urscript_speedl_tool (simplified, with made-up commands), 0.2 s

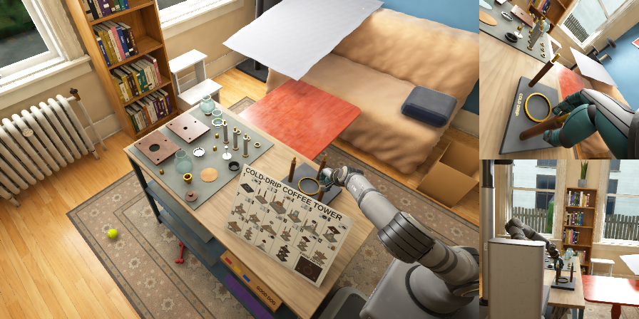R 327 910 656, 0 100 0, -10 0 99, 31, tips 13 17 105, 18 61 105, 3 61 105. Base. Camera 1063, -1 75 66, 100 1 0

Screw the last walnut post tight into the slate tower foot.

speedl(in_tool([-0.003, -0.006, 0.010, 0.04, 0.00, -0.87]), a=5)
rq_move(157)
set_thumb([0.000, 0.000, 0.000])
set_index([0.000, 0.000, 0.000])
set_middle([0.000, 0.000, 0.000])
set_base([0.000, 0.000, 0.00])
